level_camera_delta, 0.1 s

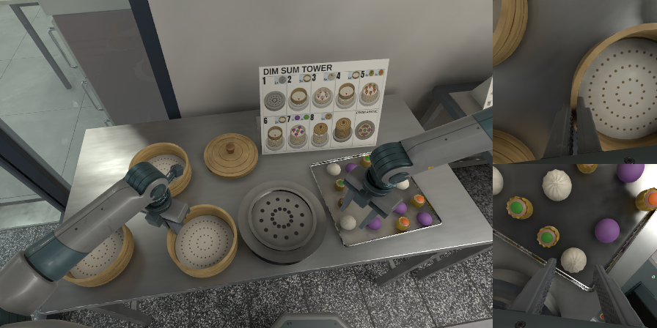R 299 735 332, 0 100 0, 62 0 -78, 57. L -216 758 303, 0 100 0, 94 0 -34, 6. Base. Camera 802, -1 82 57, 100 1 0

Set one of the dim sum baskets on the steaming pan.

R500500500 L500493500500500500494 B500500500
